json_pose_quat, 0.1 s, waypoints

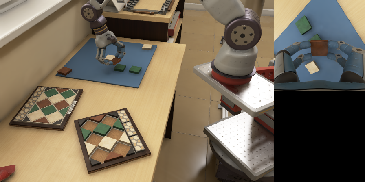R 677 -368 53, -26 22 -94, 95 22 -21, 40, tips 18 -28 131, 18 28 131, -18 28 130, -18 -28 130. Base. Camera 1085 645 670, -37 -72 -59, -89 46 0
{"arm": {"position": [0.677, -0.368, 0.053], "rotation": [0.174, -0.624, -0.762, -0.004], "gripper": 0.040, "thumb": [0.018, -0.028, 0.131], "index": [0.018, 0.028, 0.131], "middle": [-0.018, 0.028, 0.130], "ring": [-0.018, -0.028, 0.130]}, "base": [0.000, 0.000, 0.000]}

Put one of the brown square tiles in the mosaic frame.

{"arm": {"position": [0.695, -0.324, 0.059], "rotation": [0.157, -0.531, -0.833, -0.023], "gripper": 0.026, "thumb": [0.018, -0.024, 0.129], "index": [0.018, 0.022, 0.129], "middle": [-0.018, 0.023, 0.128], "ring": [-0.018, -0.022, 0.129]}}
